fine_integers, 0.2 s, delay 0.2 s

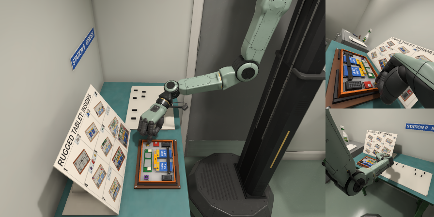R 548 189 31, 21 41 -89, 58 68 45, 0, tips 28 52 97, 23 57 149, 8 52 90, -14 48 80. Camera 526 906 761, -4 -79 -61, -100 3 3
54835,18928,3090,10029,28146,7253,0,2752,5248,9657,2313,5746,14893,768,5247,8982,-1351,4814,8018

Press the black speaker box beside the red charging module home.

51817,18314,3324,10023,28133,7263,0,2795,5342,9689,2271,5812,14945,753,5187,8946,-1349,4815,8008
